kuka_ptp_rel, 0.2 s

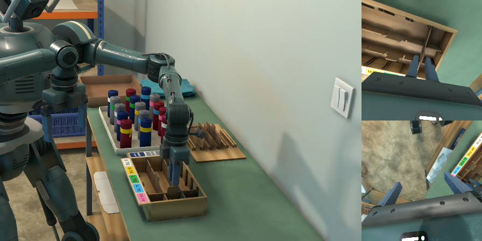R joints 110 42 -89 112 -70 97 -108, 389 -144 290, 0 0 -100, 0 100 0, 110. L joints 86 21 -94 67 89 -83 -78, 567 117 99, 0 -1 -100, 83 -56 1, 18. Torso joints 374. Base. Camera 1395 -1069 921, -52 75 -40, 81 59 6

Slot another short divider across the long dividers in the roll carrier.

R: PTP_REL {A1 0.02, A2 -0.09, A3 0.00, A4 -0.13, A5 0.03, A6 0.04, A7 -0.03}
L: PTP_REL {A1 2.74, A2 5.07, A3 1.68, A4 6.03, A5 0.93, A6 -3.35, A7 8.65}
